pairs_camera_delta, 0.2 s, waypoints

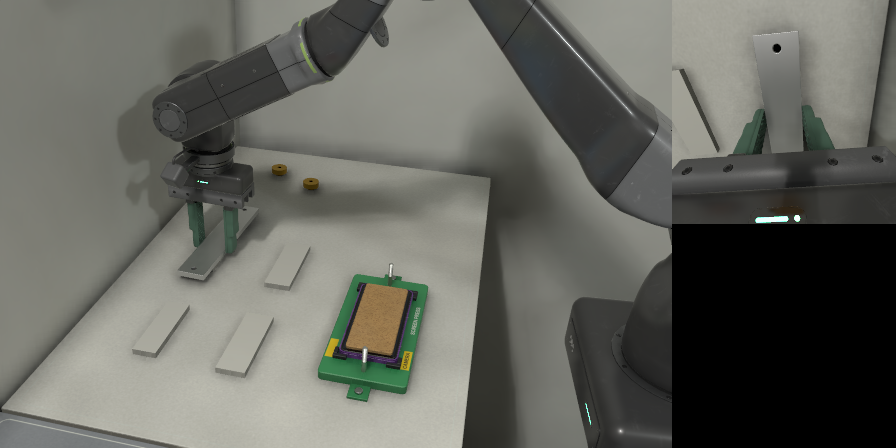R -177 24 1043, -3 87 50, -96 -17 23, 39. Camera 566, 3 -87 -50

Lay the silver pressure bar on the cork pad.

position x=+0 y=-12 z=-7 grip=-13
